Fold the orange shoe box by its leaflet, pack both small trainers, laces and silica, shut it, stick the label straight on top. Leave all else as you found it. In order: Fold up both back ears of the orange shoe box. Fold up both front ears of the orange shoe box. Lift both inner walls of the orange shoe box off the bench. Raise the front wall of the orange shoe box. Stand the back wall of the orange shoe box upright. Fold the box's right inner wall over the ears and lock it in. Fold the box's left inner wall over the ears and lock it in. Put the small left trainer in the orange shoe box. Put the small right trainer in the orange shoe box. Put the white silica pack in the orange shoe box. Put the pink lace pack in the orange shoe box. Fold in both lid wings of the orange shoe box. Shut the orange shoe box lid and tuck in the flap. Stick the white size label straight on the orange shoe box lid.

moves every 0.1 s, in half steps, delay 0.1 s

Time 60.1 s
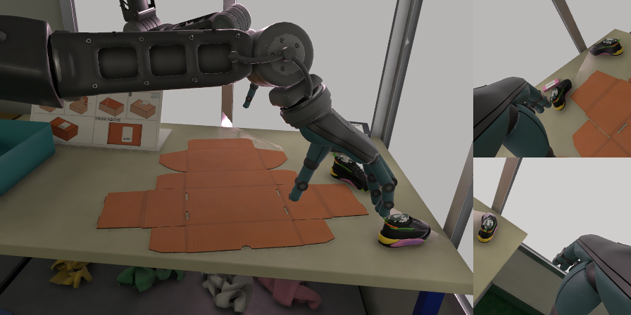C526 R536566365500600500600500490096t515488623i521606624m504606625r487607622e422515346 L520571483499600500400499509096t515512623i521394624m504394625r487393622e429538545

hold
R487502518500482500500 L487500498500504500500
R466504547500456500500 L466502495500510500500
R446508567501434498500 L450504493500516500500
R441508573501428498500 L445506494500518500500
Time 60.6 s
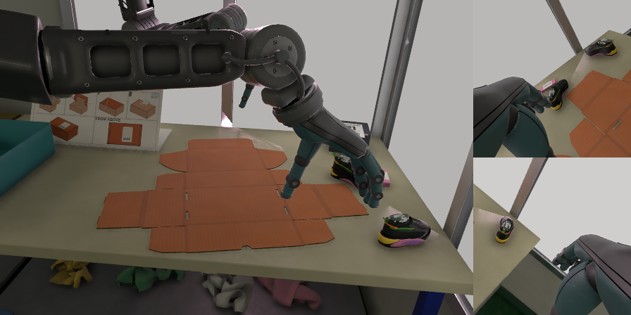C526 R530567373501600500599499516096t515488623i521606624m504606625r487607622e419512342 L514572482499600500401499515096t515512623i521394624m504394625r487393622e426538548

R444506573501428498500 L446506492500518500500
R445506574503428500500 L446504492500518500500
R445506574503426500500 L448504494500518500500
R445506574503426500500 L448504494500518500500
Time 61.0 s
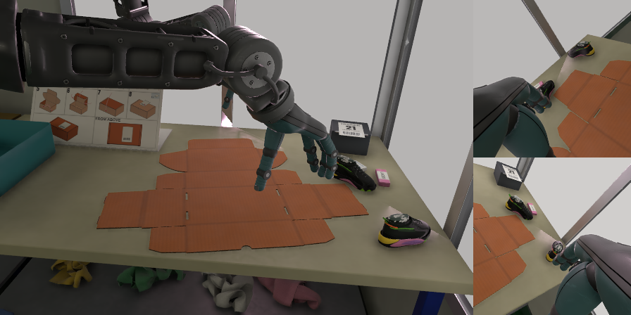C526 R519568388501600501579498562096t515488623i521606624m504606625r487607622e418506338 L503572481500600500404500528096t515512623i521394624m504394625r487393622e419536554

R445506574503428500500 L446506492500516500500
R445506574503428500500 L447504491500516500500
R445506574503428500500 L447504491500518500500
R445506574503428500500 L448504494500518500500
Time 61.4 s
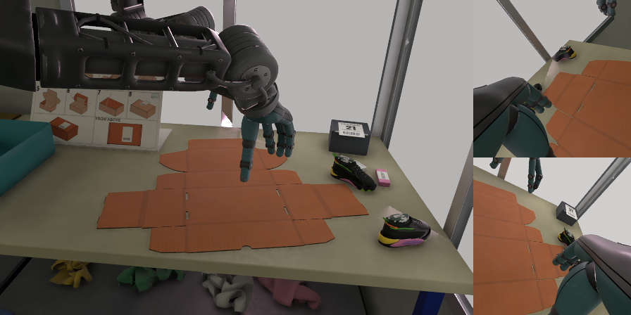C526 R508570403501600503539497592096t515488623i521606624m504606625r487607622e422507339 L492573479500600500408500539096t515512623i521394624m504394625r487393622e414533560

R446506572503428500500 L448504494500518500500
R445508574503426502500 L446506492500518500500
R446506572503428502500 L448504494500516500500
R448506574502428501500 L448504494500516500500
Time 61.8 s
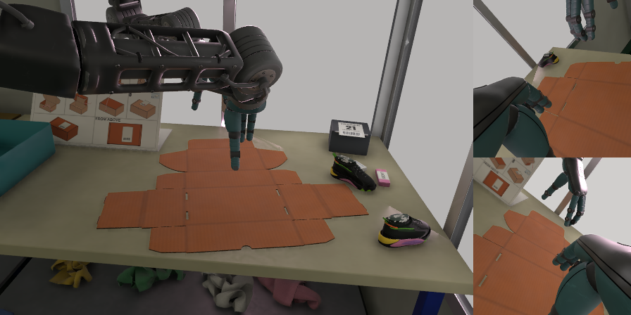C526 R497571418499600505489495599096t515488623i521606624m504606625r487607622e429512345 L482574478500600500413500550096t515512623i521394624m504394625r487393622e409530565

R446506572502428501500 L446504492499518502500
R446508572502428501500 L449504492500518500500e491482528
R445506574502428501500 L448506494500518500500
R445506574502430501500 L446504492500516500500
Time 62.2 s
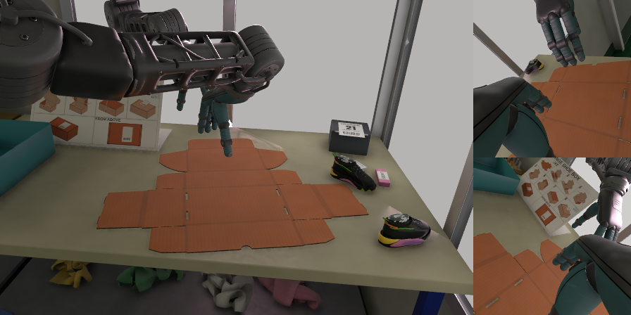C526 R486573433496600505442494581096t515488623i521606624m504606625r487607622e439518355 L471575477500600500420500560096t515512623i521394624m504394625r487393622e407526571

R461504556502446501500 L459504495500512500500
R481502526502474501500 L480502497
R496500505 L496500499500502500500
hold
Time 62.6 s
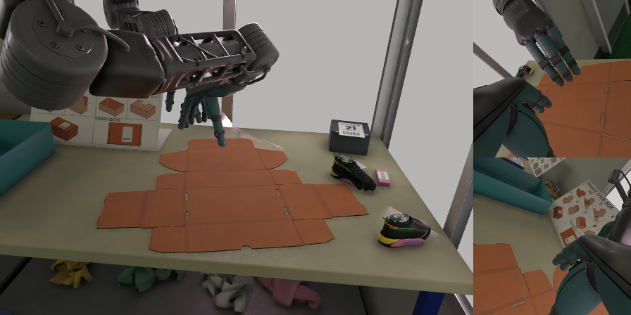C526 R481573440495600504424493564096t515488623i521606624m504606625r487607622e444520361 L465575476500600500424500565096t515512623i521394624m504394625r487393622e405524573

hold
hold
hold
R500502503
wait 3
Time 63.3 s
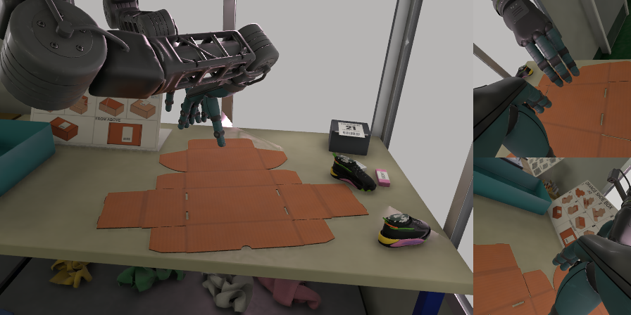C526 R481573441495600505424493565096t515488623i521606624m504606625r487607622e444520361 L465575476500600500424500565096t515512623i521394624m504394625r487393622e405524573

B503500504
B510500514
B521500528
L506500502 B533500542
R504498501 B544499555
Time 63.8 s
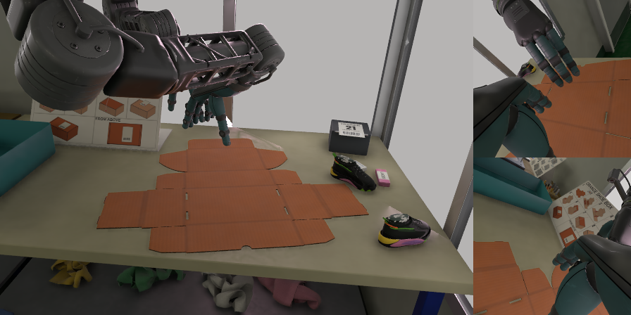C526 R487573444494600504421493561096t515488623i521606624m504606625r487607622e459520363 L469575479500600500421500561096t515512623i521394624m504394625r487393622e405524572

B552497565
B558494573
B562491578
B563487581
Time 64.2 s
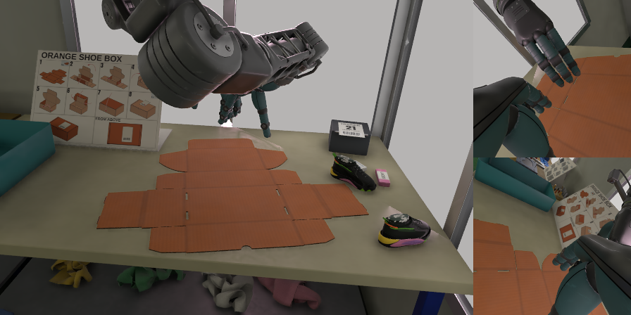C526 R511573457494600503411493545096t515488623i521606624m504606625r487607622e501520372 L488575487500600500411500545096t515512623i521394624m504394625r487393622e407524566

B562484580
B558481577
B552480571
B544480562
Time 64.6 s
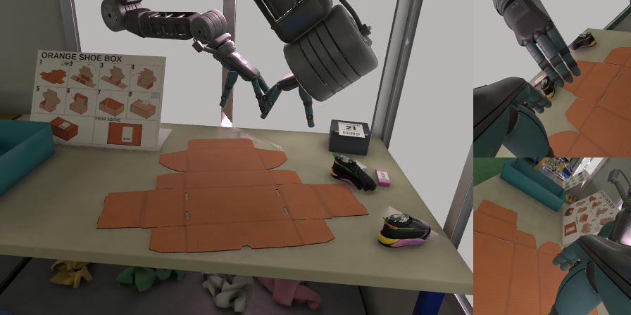C526 R537573472493600502403493524096t515488623i521606624m504606625r487607622e544520386 L508575497500600500403500524096t515512623i521394624m504394625r487393622e411524555

B535482551
B525485538
B515490524
hold
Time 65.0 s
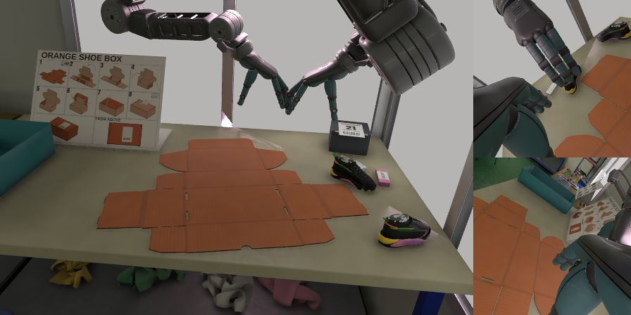C526 R550573481493600501401493511096t515488623i521606624m504606625r487607622e565520395 L518575502500600500401500511096t515512623i521394624m504394625r487393622e413525547

hold
hold
hold
hold
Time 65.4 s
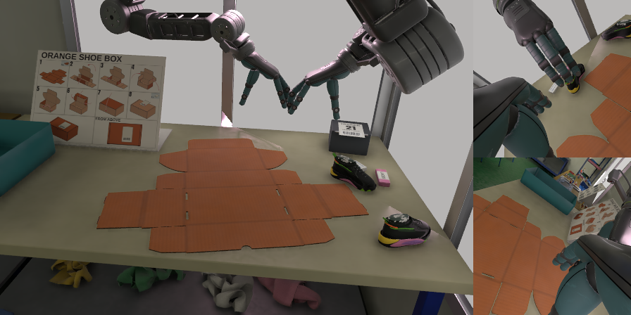C526 R550573482493600501401493510096t515488623i521606624m504606625r487607622e565520395 L517575502500600500400500510096t515512623i521394624m504394625r487393622e413525547

hold
hold
Lm500502500
Li498500500m500519499r500511501
Li496500500m500544485r500542494
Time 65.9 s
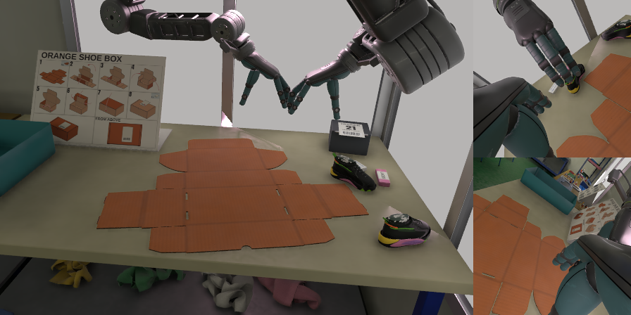C526 R550573481493600501401493510096t515488623i521606624m504606625r487607622e565520395 L518575502500600500400500510096t515512623i521394624m504400625r487396622e413525547

Li495500500m502554462r502563467
Lm502539457r503549448
Li498500500m502516471r502521458
Lr501502478
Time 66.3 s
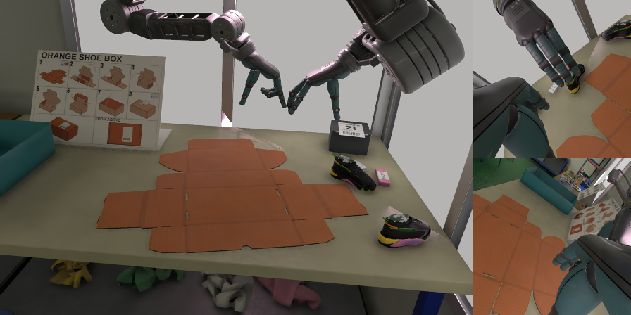C526 R550573482493600501401493510096t515488623i521606624m504606625r487607622e565520395 L518575502500600500400500510071t515512623i516396624m506456581r490461574e413525547

Lm500501494
Lm500500495r500499496
Rm500498500
Ri498500500m500481499r500489501
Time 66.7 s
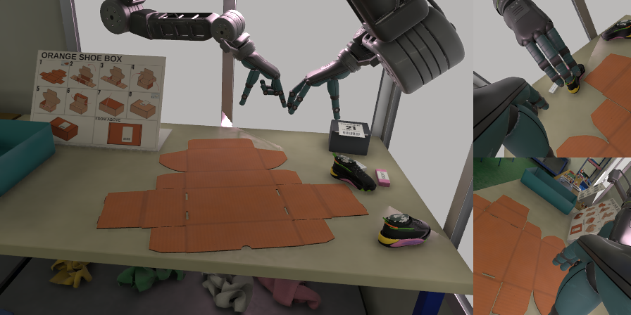C526 R550573482493600501401493510096t515488623i521606624m504606625r487607622e565520395 L518575502500600500400500510071t515512623i515394624m506457574r490460566e413525547

Ri496500500m500456485r500458494
Ri495500500m502446462r502437467
Rm502461457r503452448
Ri498500500m502484471r502481459
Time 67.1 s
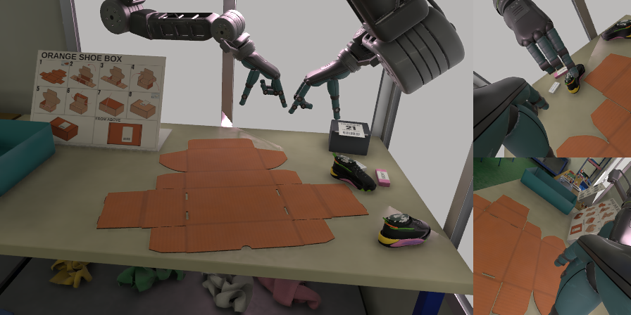C526 R550573482493600501401493510073t515488623i516604624m506547590r489542589e565520395 L518575502500600500400500510071t515512623i515394624m506457574r490460566e413525547

Rr501497481
Rm500499494r500499493
Rt500501500i500499500m500500495r500500495 Lt500499500i500501500
R500508497500498500500t500512501i500489501 L486508489500498500500t500488502i500511502
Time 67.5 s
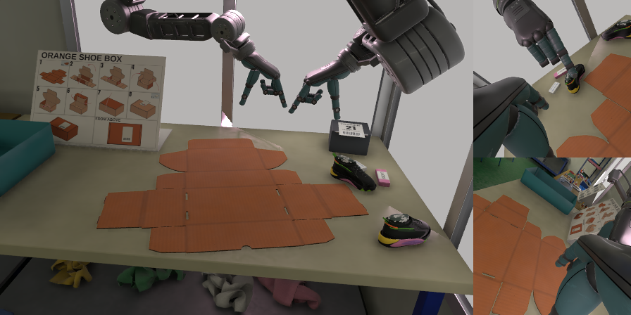C526 R550573482493600501401493510071t515488623i515605624m506543575r490540567e565520395 L518575502500600500400500510071t515512623i515395624m506457574r490460566e413525547

R496520495500496500500t500510503i500491503r500501498 L462520477500496497500t500490503i500509503
R492530494500494503500t500517503i500484503m500500497r500500497 L442530464500494497500t500483503i500516503m500500497r500500498
R491534496500494503500t500507500i500494500m500500501r500499500 L436534462500494497500t500493499i500508498m500500501r500500501
R495532496500494503500t500505497i500496499m500500501r500500501 L440532463501494496500t500495496i500504498m500500501r500500501
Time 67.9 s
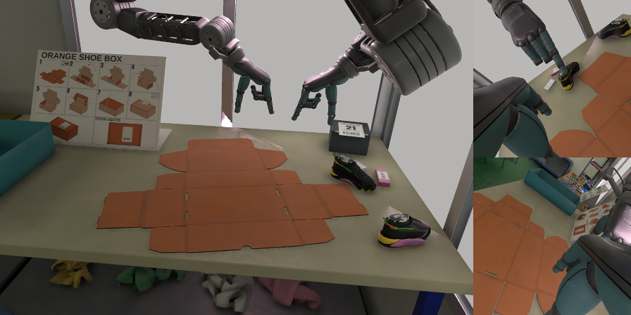C526 R549578481492600501401492507046t515505626i515588628m506543573r490540565e564521396 L508580496502600500400502506045t515495626i515412628m506457573r490460565e405520542

R496532495499494502500t500502493i500502497 L440532463501494496500t500498493i500498496
R494532495499494502500t500506488i500495489 L439532462500494497500t500493488i500507486
R494532495500494500500t501510484i500491485 L439534465500494497500t501490485i501511483
R495532494502494501500t501511487i501490484 L439532465500494497500t501489488i501509486
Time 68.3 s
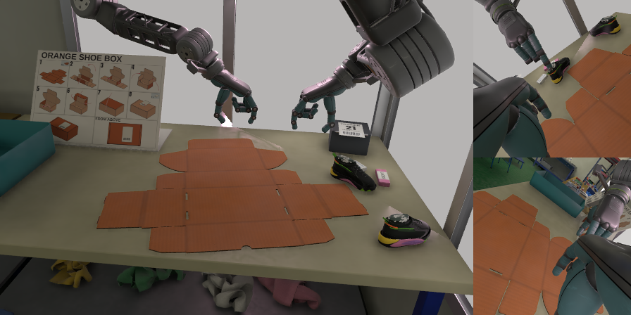C526 R548585480491600500400491503035t516512613i515582616m506543574r490540566e563522397 L496586489505600500400505502033t516487613i516421613m506457574r490460566e395514535

R496532495500494503500t500505493i501492491 L440532463501494496500t499497497i499500500
R495532496499494502500t499502498i500497497 L440532463501494496500t500491497i501507498m500500498r500500498e467468463
R495532496500494500500t500503499i500499499 L439534465500494497500t500497498i500501499m500499500r500501500e476474472
R495532496502494501500t500506499i500498499m500500498r500500498 L439534465500494497500t501491496i501507496m500500498r500500498e486484492
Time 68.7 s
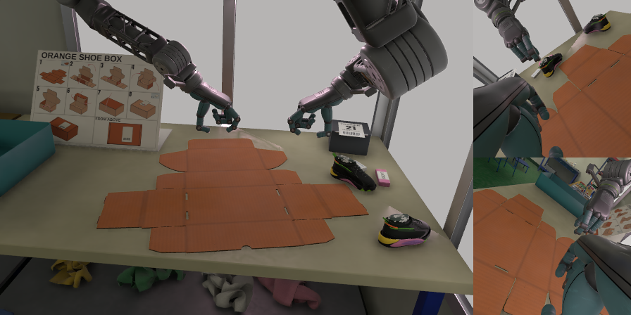C526 R547591479490599500401490498026t516519606i516575608m506543574r490540566e562524399 L484593482507600500400507498021t516478607i516427608m506456573r490460565e388507528

R495532494500494503500t501500500i500499500m500501500r500499500 L440532463500494497500t500503500i500499499m500500501r500500501e497494508
R494532495499494502500t501500500i500497500m500500499r500500499 L442532464501494496500e501498508
R495532496499494502500t500498500i500500501m500500501r500500501 L442532467501494496500e498496496
R494532495499494502500i500501500 L440532463500494497500e501502496
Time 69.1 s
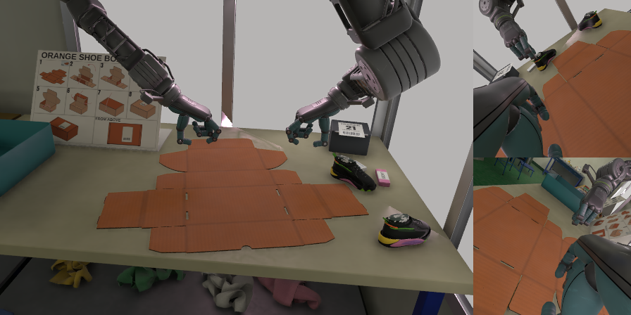C526 R546598478488599499401488494023t517521606i516573608m506544573r490540565e560525401 L472599475510600501401510493024t516480607i516426607m506456574r490460566e388506528

R495532494500492503500i500501500 L439532462500494497500e506510502
R495532496502492501500 L441532466501494496500e508512499
R495532496500494500500 L439532465501494496500
R495532494500494500500 L440532463500494497500
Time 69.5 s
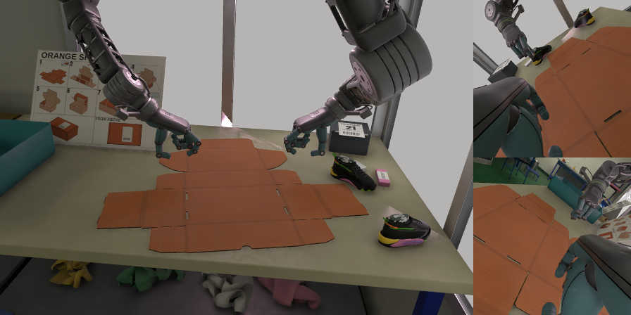C526 R545604477487599499401487489024t516520606i516574608m506544574r490540566e559526404 L459606468513599502401513489024t516481607i516426607m506456574r490460566e389508527

R495532494499494502500 L441532462500494497500
R497524498 L456524472
L478512486
R500502500
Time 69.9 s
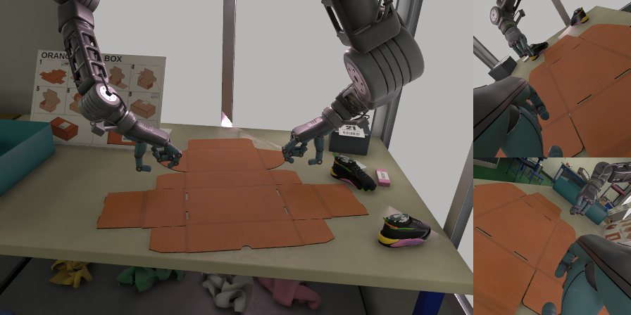C526 R544609476486599498402486487024t516520606i516574608m506544574r490540566e558527406 L450610462514599502402514487024t516481607i516426607m506456574r490460566e390510523

hold
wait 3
L499500502
hold
L499500502
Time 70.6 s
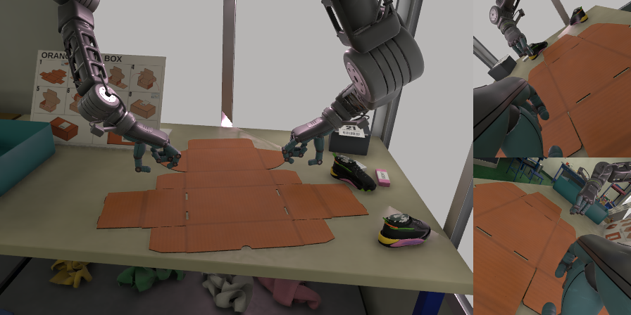C526 R544609476486599498402486487024t516520606i516574608m506544574r490540566e558527406 L450610462514599502402514487024t516481607i516426607m506456574r490460566e390510523

hold
hold
R497530500502498501500 L502530501
R492558501 L503556502
R490564500 L508560503
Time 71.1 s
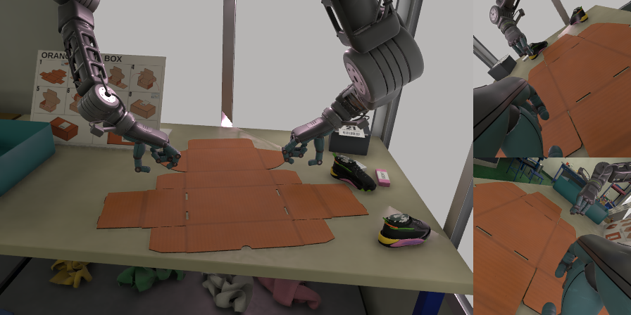C526 R543613476486599498402486486024t516520606i516574608m506544574r490540566e556528409 L450614463514599502402514487024t516481607i516426607m506456574r490460566e392513522

R491546498 L507544500
R490526497 L512524501
R485510496 L516510502
R484502498 L521504505
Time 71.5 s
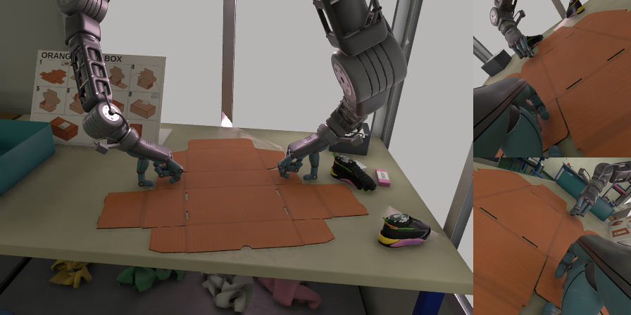C526 R541621476486599498402486486024t516520606i516574608m506544574r490540566e554530412 L451621463513599502402514487024t515481606i516426607m506456574r490460566e395516520

R485500496500502500500t500500501 L523504509t501500500
R490500500500508500500 L514504528500506497500
R489502504500514500500 L506504549500512497500t501499500
R488502509499516502500 L502506568501516498500t500498500
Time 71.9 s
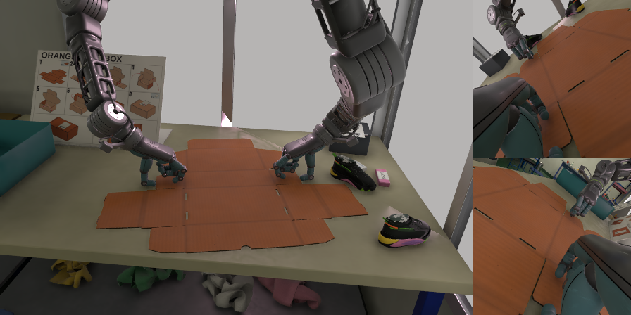C526 R539621476487599499401487489026t516518607i516574608m506544574r490540566e553530410 L453621464513599500401513489026t519482607i516426607m506456574r490460566e394515525

R486502512500516503500 L500506574502516497500t497497500
R485502516500514503500 L498506573502516497500
R483504523502512501500t499503499 L498506573502514497500t494496500
R480504530502512501500 L496506572504512498500
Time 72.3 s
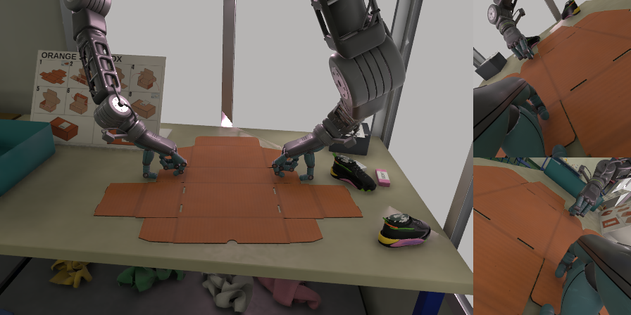C526 R539621478487599500401487500026t518518607i516574608m506544574r490540566e552531409 L452621476513599499401513500026t521482606i516426607m506456574r490460566e394512537

R479502535500510503500t498503499 L498506573502510497500t494496500
R480502537500510503500t497504499 L498504573502510497500t494496500
R481502536500508503500 L500504570502510497500
R484502525 L502504548t495496500
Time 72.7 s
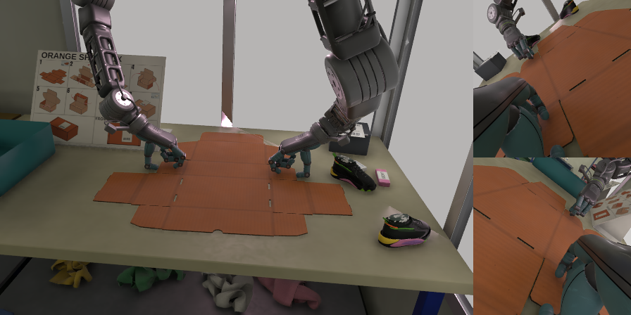C526 R537621484487599502401487508026t518518607i516574608m506544574r490540566e550532412 L450621489513599498401513507025t517481606i516426607m506456574r490460566e395508547

Rt497505499
R489492504t497505498 L510494510
R488482503t497506498 L511484508
R486472505 L514472505t499495499
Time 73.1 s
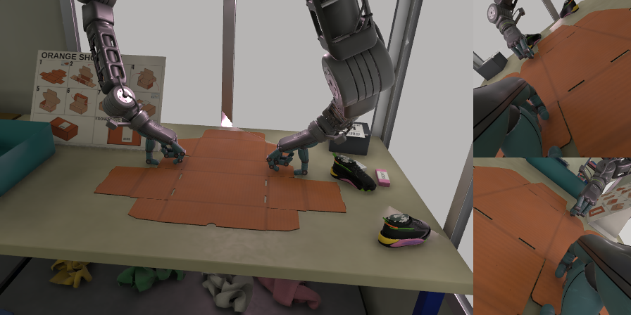C526 R536620486487599502401486509026t516518607i516574608m506544574r490540566e550532411 L450621492513599499401513509026t514482608i516426607m506456574r490460566e395507550

R483466503t499505498 L517464500
R479462502t500505498 L523460499t501493497
R473460503 L527458500
R469462502t500506497 L534460498t502492496
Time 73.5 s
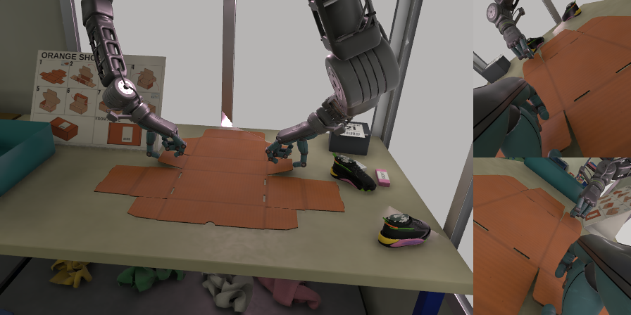C526 R534613487487599502401486509025t516519606i516574608m506544574r490540566e551531408 L451614493513599499401513509027t514483607i516426607m506456574r490460566e393503552

R463466503 L540464497t502492497
R459474502 L545470496t503493498
R460480500t499502500 L547478497t504495498
R471490499499500502500 L536490499t505497499
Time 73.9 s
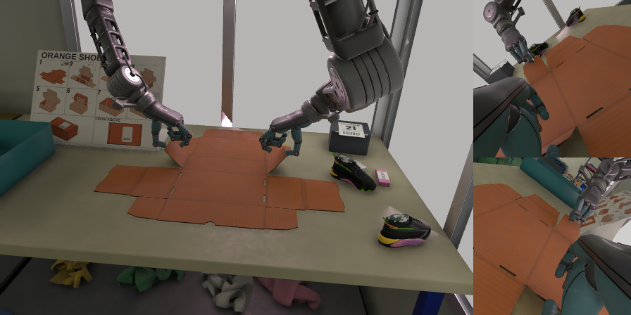C526 R528606487486599502401486509021t517524604i516574608m506544574r490540566e550531405 L457606492513599499401513509021t514477604i516426607m506456574r490460566e392501553

R488502499t500499502 L516504499t505499501
R514516498t500498502 L488518499t504502502
R535530496 L466530499t504503503
R548538493500500507500t499497503 L454540501499500492500t504504504
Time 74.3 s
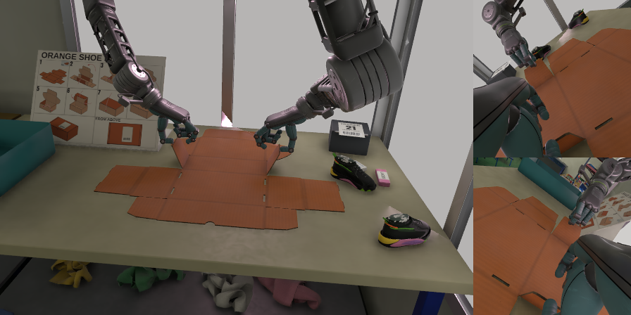C526 R528606487487599502401486509021t517523604i516574608m506544574r490540566e551531405 L457606493513599499401513509018t516475603i516426607m506456574r490460566e392501554

R545540493501498516500 L457542501499500484500t504505504
R539542494502498524500t499498502 L467546501498500476500t503504503
R531542498503500527500t500499500 L474544501497500473500t500503501
R516528499501502518500 L486530502497500480500t497501500
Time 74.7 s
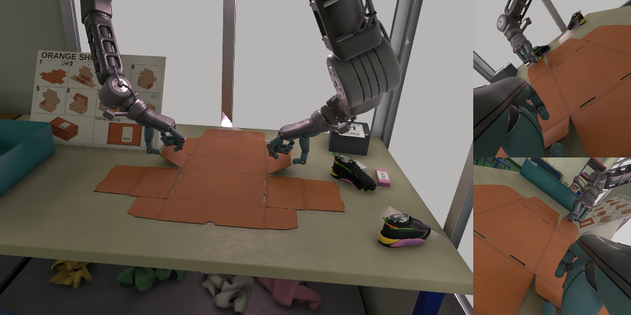C526 R537614486475597503404475508024t516520607i516574608m506544574r490540566e551531414 L449615493525597498404525509024t520480607i516426607m506456574r490460566e395506551

R503512500
R500502500500500500500
Lt499500499
hold
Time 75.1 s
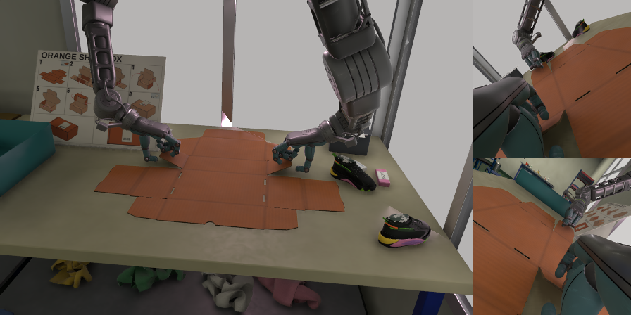C526 R537617486469595503405469509025t517519607i516574608m506544574r490540566e551531416 L448617493531595497405531508025t517481607i516426607m506456574r490460566e396508550

R485496504500500497500 L514496501500500503500
R458490509499500492500 L542488504503502510500
R436478512497500488500e493506470 L562474504502502514500e489484504
R436462510498500486500 L564458500500502513500
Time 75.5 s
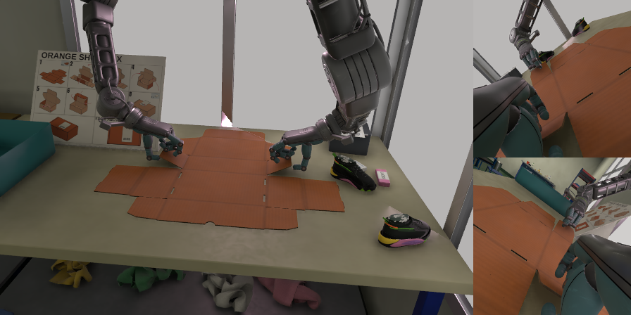C526 R532615488473596503404473509025t517519607i516574608m506544574r490540566e549532413 L454616494527596498404527509025t517481606i516426607m506456574r490460566e395506551

R438454506 L561454495t501500500
R438458504500500500500 L564458495501500498500t501499500
R434472506502500511500 L566474494500500487500
R434490506502500521500 L568492493498500476500t500499500
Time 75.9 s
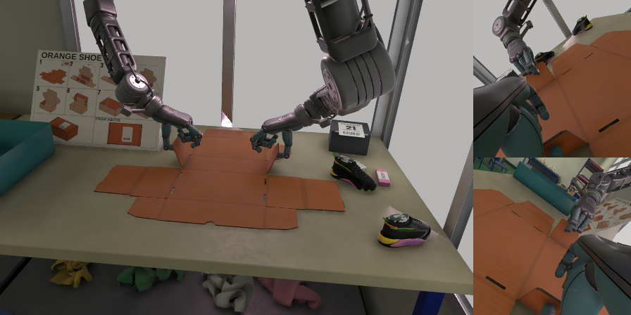C526 R520607489477597502403477509025t517519607i516574608m506544574r490540566e547533408 L466607493524597498403524510025t518481606i516426607m506456574r490460566e394505551

R436510505502500531500t499501499 L562512496497500470500t499499500
R446526505502500534500 L551530498497500468500
R460538503503500532500 L538540499498500469500
R472544501501500528500 L528544496497500473500
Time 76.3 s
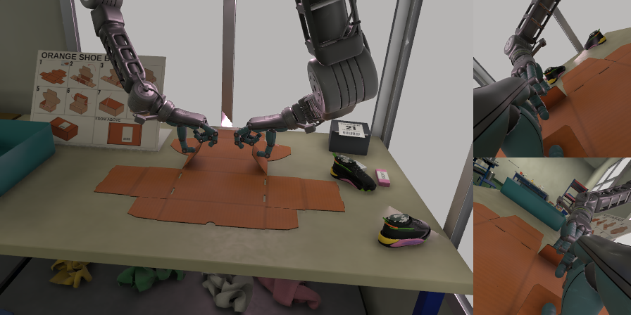C526 R507609490457590504410457508024t516520606i516574608m506544574r490540566e541536413 L478610492543590496410543509024t517480606i516426607m506456574r490460566e402515549

R482534501500500520500 L517534497499500482500
R492518501t501500500 L507518500
R497482500501500498500 L500484500500500500500
R501440498500500493500 L503444500501500506500
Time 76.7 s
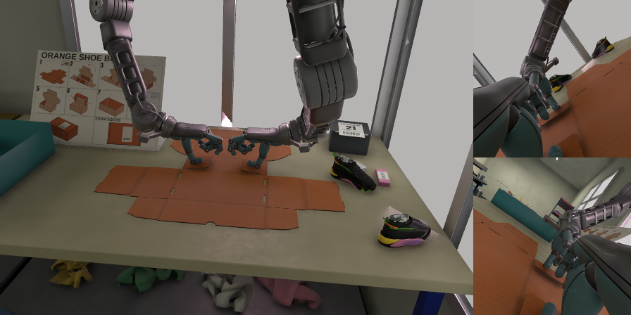C526 R503614491447585505416447508024t516520606i516574608m506544574r490540566e538536418 L481615491552585495415552509024t516480606i516426607m506456574r490460566e405519547

R501414488500500490500 L498416489500500510500
R503414472498500489500 L491412476502500511500e452450507
R509434444498500486500 L481432449500500513500e455464479
R514460414499500484500e528474399 L473458418501500516500
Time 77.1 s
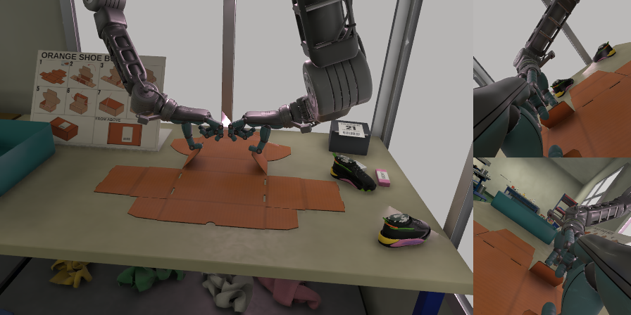C526 R504599487454589504412454508024t517520606i516574608m506544574r490540566e542535402 L480600488546589496412546509024t517480606i516426607m506456574r490460566e396510549

R521484391499500484500 L463482398501500516500
R530500383497500483500 L453500388501500518500
R543514388497500483500 L438514395501500518500
R557526396499500482500 L424524404501500518500
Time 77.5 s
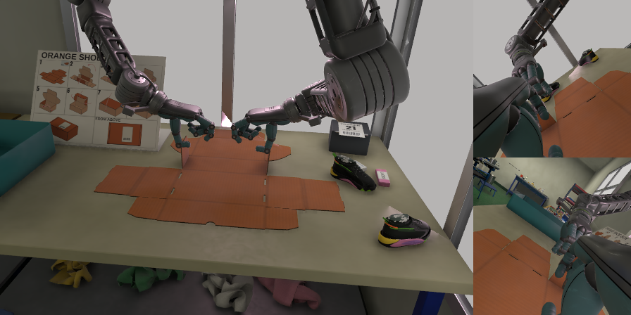C526 R509596466465594503407465509024t517520606i516574608m506544574r490540566e547527381 L472597468535594497407535509024t517480606i516426607m506456574r490460566e391509534

R570534402499500482500 L414534414501500518500
R578540408497500480500 L407542421502500521500
R581544411497500480500 L406546425502500521500
R584544410499500482500 L403546426501500518500e500500436
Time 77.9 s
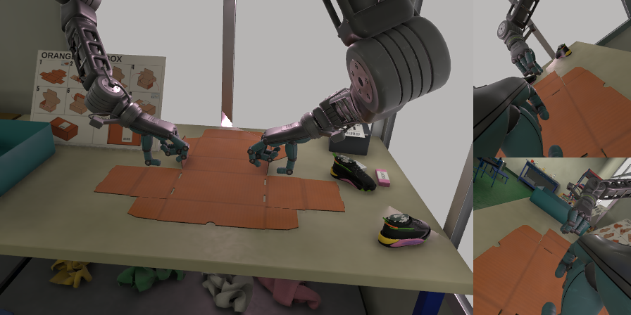C526 R524603446478597502403478509024t517520606i516574608m506544574r490540566e550518368 L453604451522598498403522510024t517480606i516426607m506456574r490460566e390510522

R567534430499500484500 L424534441501500516500
R536518462 L459516467
hold
L501502506
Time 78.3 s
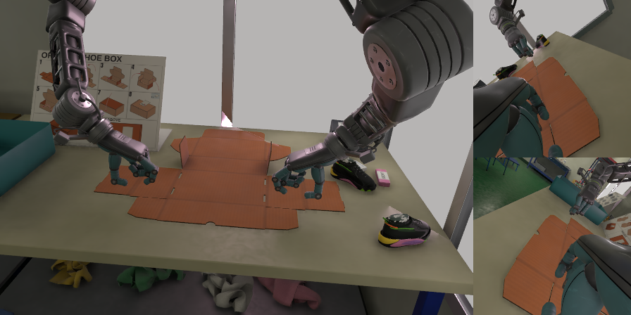C526 R535609434486599501401486510024t517520606i516574608m506544574r490540566e551514364 L440610441514599499401514510024t517480606i516426607m506456574r490460566e390510514

hold
hold
hold
R497530500 L506530499
